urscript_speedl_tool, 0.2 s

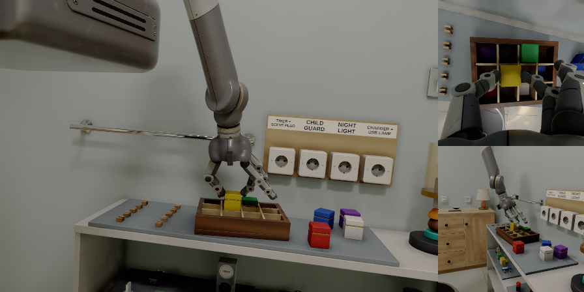R 54 208 945, 14 91 40, 99 -13 -6, 40, tips 0 -33 175, 30 94 176, 0 30 178, -30 108 170. Camera 323, 1 9 100, 100 -7 0

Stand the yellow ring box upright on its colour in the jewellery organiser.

speedl(in_tool([-0.027, -0.010, 0.060, 0.00, 0.00, 0.00]), a=5)
rq_move(213)
set_thumb([0.000, 0.000, 0.000])
set_index([0.000, 0.000, 0.000])
set_middle([0.000, 0.000, 0.000])
set_ring([0.000, 0.000, 0.000])
